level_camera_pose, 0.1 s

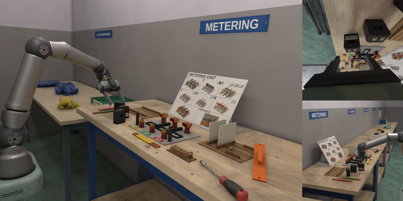R -171 270 1223, 50 75 -42, 64 0 76, 80. Base. Camera 385, 1 21 98, 100 -4 0
R457568556550575458564500576080 B500500500

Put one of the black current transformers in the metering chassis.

R457568555
